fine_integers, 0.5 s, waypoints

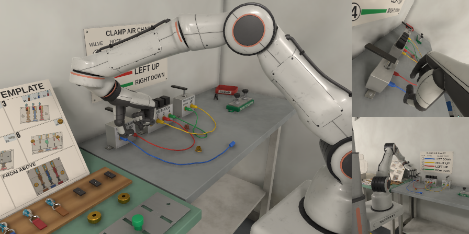R 637 184 66, 3 -12 -99, 6 -99 12, 10, tips 22 45 154, 25 90 156, 9 63 97, -14 58 85, -31 58 76. Base. Camera -99 674 479, 69 -62 -38, -67 -74 0
63698,18420,6646,30177,871,332,1038,2236,4456,15382,2475,8982,15594,934,6267,9696,-1378,5813,8503,-3127,5766,7648,0,0,0

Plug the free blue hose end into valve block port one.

52519,7820,9805,29952,-7755,-66,1151,2448,4310,15457,2423,8983,15560,861,6157,10556,-1376,5780,9258,-2970,5594,8486,18,6,5
